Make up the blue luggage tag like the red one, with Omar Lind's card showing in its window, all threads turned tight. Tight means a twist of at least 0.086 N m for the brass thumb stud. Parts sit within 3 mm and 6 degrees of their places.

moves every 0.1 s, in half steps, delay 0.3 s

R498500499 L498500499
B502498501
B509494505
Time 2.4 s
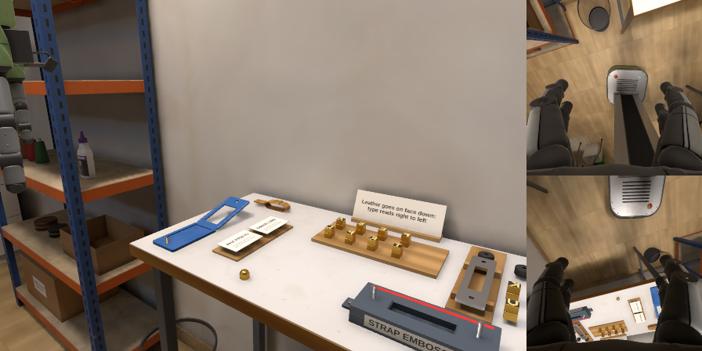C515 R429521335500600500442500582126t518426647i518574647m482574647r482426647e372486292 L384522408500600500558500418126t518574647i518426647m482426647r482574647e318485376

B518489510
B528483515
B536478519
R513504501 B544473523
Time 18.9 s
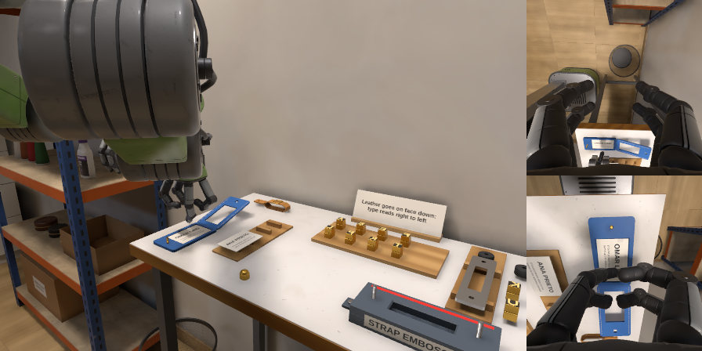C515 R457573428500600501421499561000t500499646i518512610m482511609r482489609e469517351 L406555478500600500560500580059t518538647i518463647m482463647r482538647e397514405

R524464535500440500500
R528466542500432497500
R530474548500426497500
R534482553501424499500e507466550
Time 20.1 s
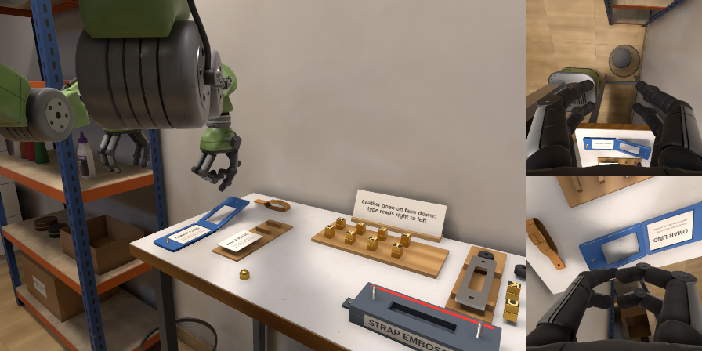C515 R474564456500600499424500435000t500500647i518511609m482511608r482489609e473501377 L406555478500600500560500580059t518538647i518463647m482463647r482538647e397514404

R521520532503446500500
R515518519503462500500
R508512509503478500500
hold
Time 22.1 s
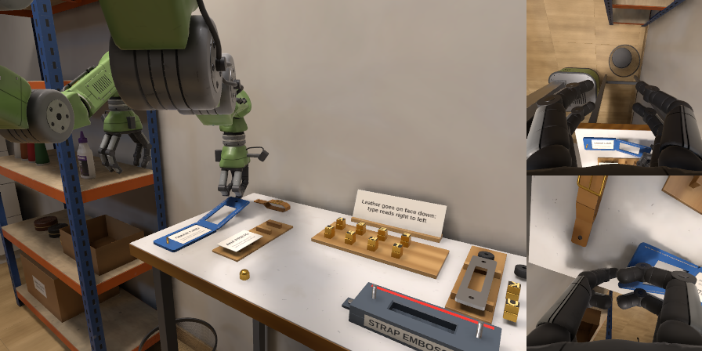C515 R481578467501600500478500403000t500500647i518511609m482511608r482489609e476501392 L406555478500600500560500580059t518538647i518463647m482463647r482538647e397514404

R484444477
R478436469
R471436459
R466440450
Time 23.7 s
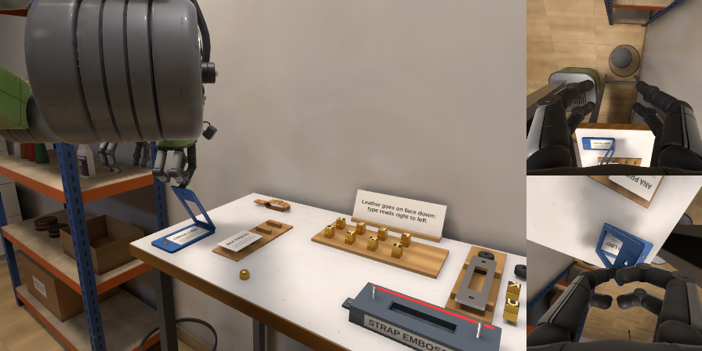C515 R454556431501600500477501403000t500500647i518511609m482511608r482489609e467505356 L406555478500600500560500580059t518538647i518463647m482463647r482538647e397514405

R484542474
R486540478
R490536482
R494532487
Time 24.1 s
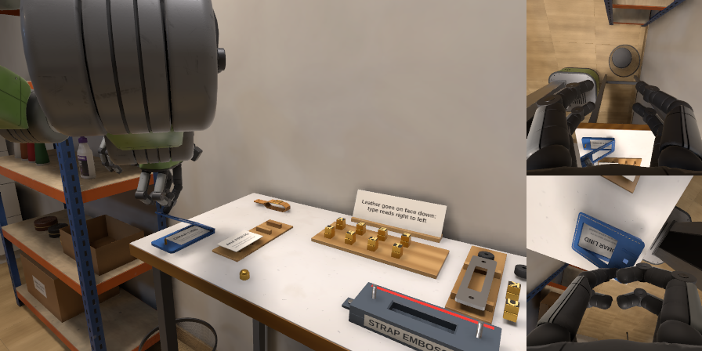C515 R447567421501600500477500403000t500500647i518511609m482511608r482489609e467511348 L406555478500600500560500580059t518538647i518463647m482463647r482538647e397514405

R495526491
R497520494
R497514494
R499510496
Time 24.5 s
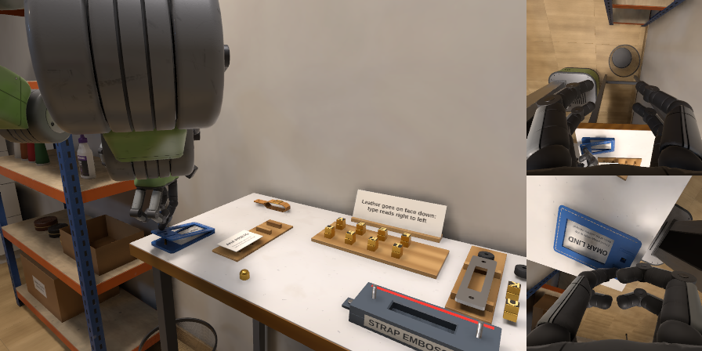C515 R445574419501600500477500403000t500500647i518511609m482511608r482489609e467515345 L406555478500600500560500580059t518538647i518463647m482463647r482538647e397514405

R500506497
R500502497
R500502497
R499502496
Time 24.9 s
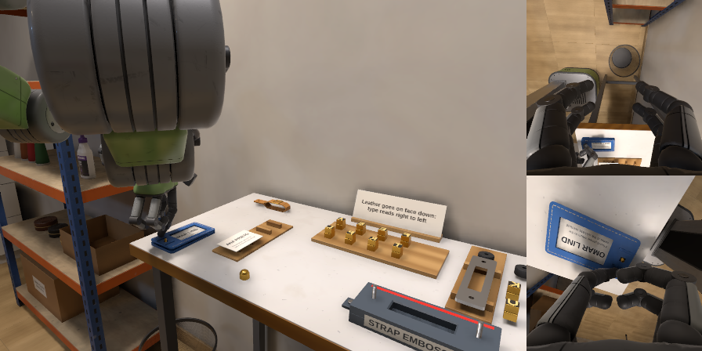C515 R444577418501600500478500403000t500500647i518511609m482511608r482489609e467517345 L406555478500600500560500580059t518538647i518463647m482463647r482538647e397514405

hold
R500500497
hold
hold
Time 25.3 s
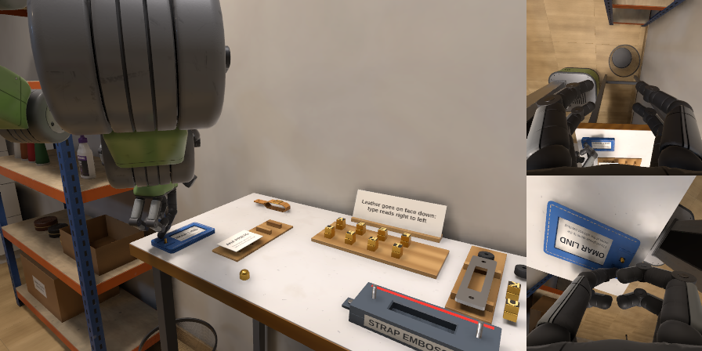C515 R444578418501600500477500403000t500500647i518511609m482511608r482489609e467517345 L406555478500600500560500580059t518538647i518463647m482463647r482538647e397514405

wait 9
R500480497 L517500495
R504462496 L537502493
R529448487501496501500 L564506491
R558448477499492501500 L587510489
R589466471500490500500 L607510487
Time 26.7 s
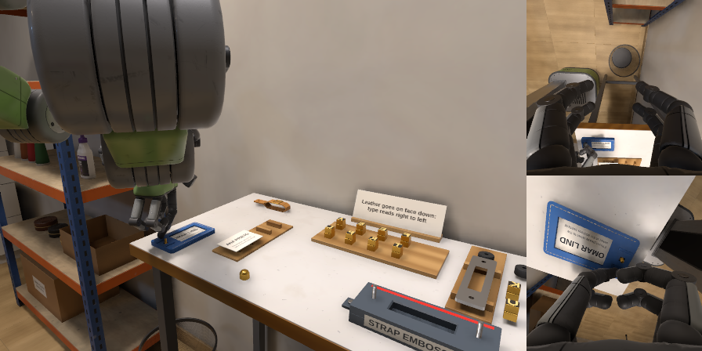C515 R444577418501600500478500403000t500500647i518511609m482511608r482489609e467516345 L407555478500600500560500580059t518538647i518463647m482463647r482538647e397514405

R609486469500490500500 L615512485
R618496466499490499500 L618514485
R621498467499488499500 L617514486
R621500467499488499500 L617514486
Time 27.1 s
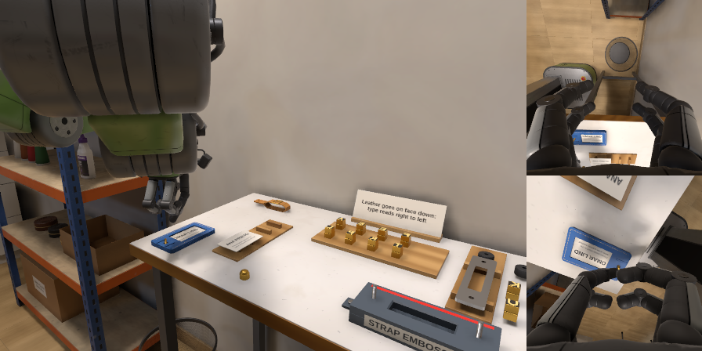C515 R455567414500600500482500402000t500500647i518511609m482511608r482489609e470513339 L425557476499600500560500580059t518538647i518463647m482463647r482538647e401516406

R619500465499488499500 L617514486e550500525
R618500464500488497500 L617512486
R618500458500488497500 L617512486
R614498451500488497500 L617514486
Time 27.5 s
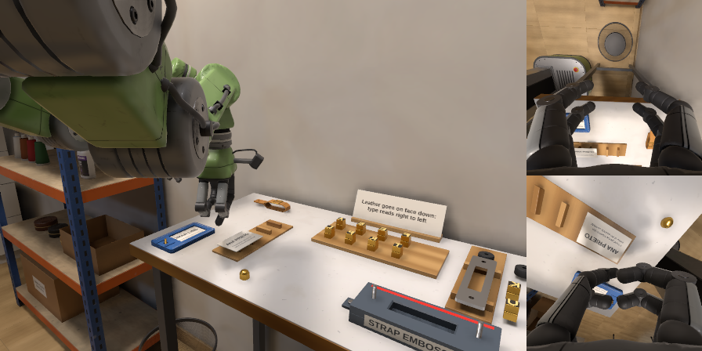C515 R477567409499600500489500401000t500500647i518511609m482511608r482489609e473511331 L446560474499600500560501580059t518538647i518463647m482463647r482538647e409519412

R611496441499488499500 L618514488
R607494433499488499500 L618514488
R601494427500488497500 L615516487
R597494423500488497500 L604520490
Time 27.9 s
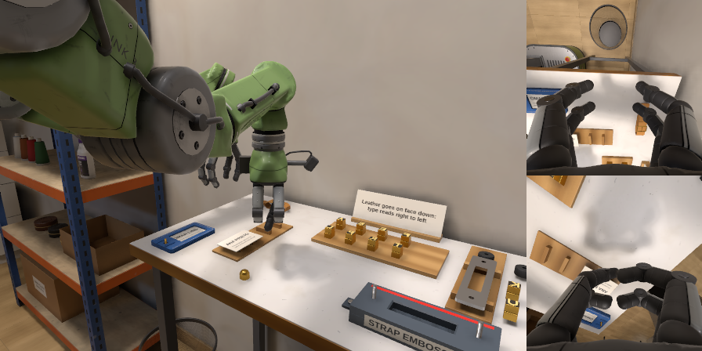C515 R504567400499600500499500400000t500500647i518511609m482511608r482489609e473509329 L474564471499600500560501580059t518538647i518463647m482463647r482538647e422518417

R499498499500500500500 L499498499500500500500
Re500502500
hold
hold
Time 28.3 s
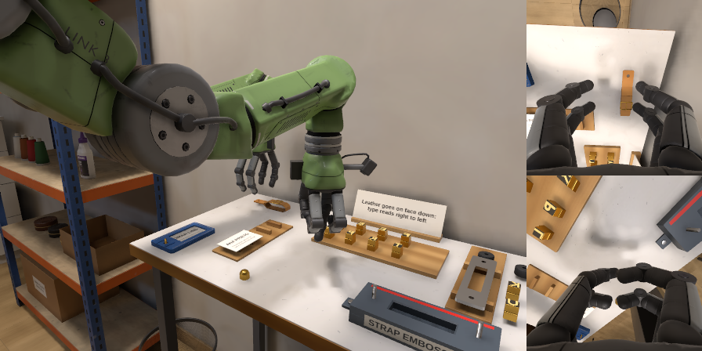C515 R526565385499600501507501400000t500500647i518511609m482511608r482489609e473508329 L499568468499600500560501580059t518538647i518463647m482463647r482538647e438514422

hold
L503500500
R514498504500496500500 L517500498
R526494511500492500500e520510522 L533502497e511492503
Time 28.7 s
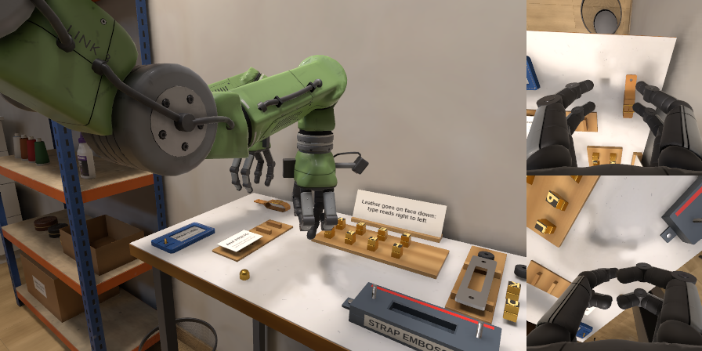C515 R521565389499600501505501400000t500501647i518511609m482511608r482489609e473508329 L493566469499600500560501580059t518538647i518462647m482462647r482538647e435515421

R546488521499486499500e516508518 L553510496500500497500e536488510
R564486526499478499500 L564518493
R585484523499470499500 L555522496501500499500
R597484512501464499500 L534522496
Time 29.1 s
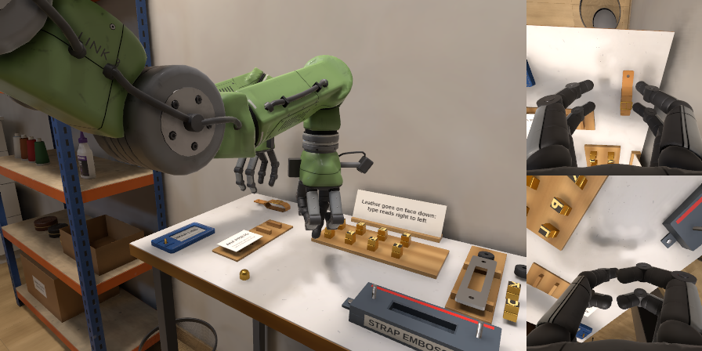C515 R524565390499600501508501400000t500501647i518511609m482511608r482489609e475509331 L497567469499600500560501580059t518538647i518463647m482463647r482538647e437513422

R597490485501458499500 L514514498
R591492461500456497500
R578496452500458497500
R565496455501464499500
